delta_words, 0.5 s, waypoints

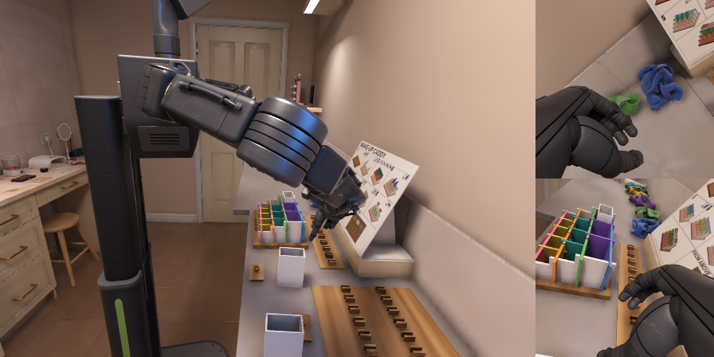R 147 357 653, -31 94 12, 34 -1 94, 55, tips 12 5 105, 20 73 106, 5 73 105, -9 34 55, -18 32 50. L -11 173 1189, 0 100 0, -98 0 -22, 13, tips 13 -26 105, 20 -52 105, 5 -52 105, -9 -34 55, -18 -32 50. Base. Camera 497, 1 30 95, 100 -4 0

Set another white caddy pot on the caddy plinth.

R left 62 down 22 near 44 tipnear 1 ccw 16 open 1t500500500i500500500m500500500r500500499l501500500 L right 0 tipaway 0 open 1t500500500i500500500m499499500r500500500l500500500 B500500500
